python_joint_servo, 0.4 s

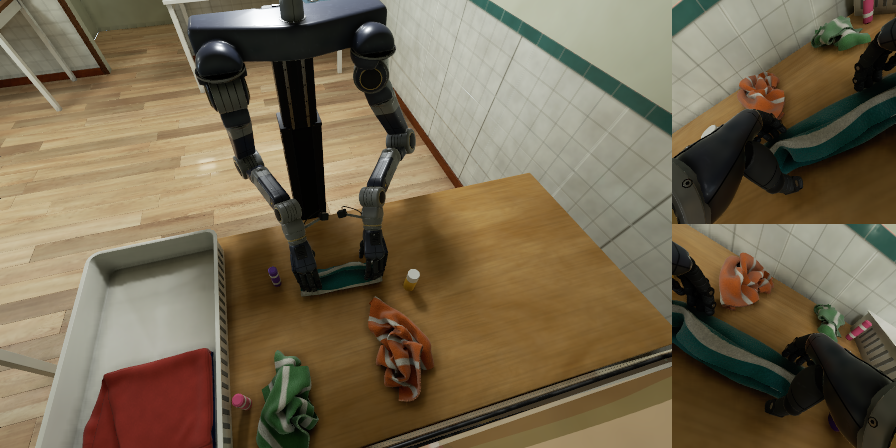R joints -7 -4 -12 96 -11 -48 29, 465 -77 835, 13 17 -98, 99 -5 12, 74, tips 15 2 125, 21 91 125, 4 91 126, -13 92 122, -28 93 108. L joints 70 25 -108 95 0 -47 48, 474 91 835, 11 -17 -98, -99 5 -12, 74, tips 15 -2 124, 21 -91 126, 4 -92 125, -12 -92 122, -28 -92 108. Torso joints 670. Base. Camera 922 -120 1733, -58 15 -80, 26 97 -1
right.servo_j([-0.120, -0.068, -0.218, 1.668, -0.198, -0.831, 0.508])
right.gripper.move(0.074)
right.move_thumb(0.015, 0.002, 0.125)
right.move_index(0.021, 0.091, 0.125)
right.move_middle(0.004, 0.091, 0.126)
right.move_ring(-0.013, 0.092, 0.122)
right.move_little(-0.028, 0.093, 0.108)
left.servo_j([1.214, 0.436, -1.878, 1.651, 0.007, -0.823, 0.835])
left.gripper.move(0.074)
left.move_thumb(0.015, -0.002, 0.124)
left.move_index(0.021, -0.091, 0.126)
left.move_middle(0.004, -0.092, 0.125)
left.move_ring(-0.012, -0.092, 0.122)
left.move_little(-0.028, -0.092, 0.108)
torso.move(0.670)
base.move(0.000, 0.000, 0.000)

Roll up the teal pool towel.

right.servo_j([-0.118, -0.067, -0.215, 1.632, -0.192, -0.802, 0.509])
right.move_thumb(0.015, 0.003, 0.125)
left.servo_j([1.223, 0.428, -1.890, 1.614, 0.005, -0.784, 0.840])
left.move_index(0.021, -0.092, 0.125)
left.move_little(-0.028, -0.093, 0.108)
